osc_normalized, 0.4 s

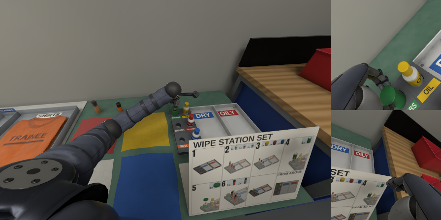R 390 -290 332, 0 0 -100, 100 0 0, 96, tips 15 -12 123, 21 106 124, 4 106 125, -13 107 122, -28 104 102. L 630 192 80, 0 0 -100, -96 -29 0, 31, tips 14 -22 124, 23 -69 125, 6 -68 125, -10 -43 56, -22 -42 51. Base. Head 24 44. Camera 125 33 566, 66 29 -69, 41 -91 0

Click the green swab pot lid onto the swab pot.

[0.000, 0.000, 0.000, 0.000, 0.000, 0.000, -1.00, 0.000, 0.000, 0.000, 0.000, 0.000, 0.000, 0.000, 0.000, 0.000, 0.000, 0.000, 0.000, 0.000, 0.000, 0.000, -0.004, 0.003, 0.015, 0.000, 0.000, 0.000, 0.65, -0.006, 0.049, 0.024, 0.006, -0.020, 0.007, 0.001, -0.021, 0.012, 0.000, 0.000, 0.000, 0.000, 0.000, 0.000, 0.000, 0.000, 0.000, 0.000, 0.000]
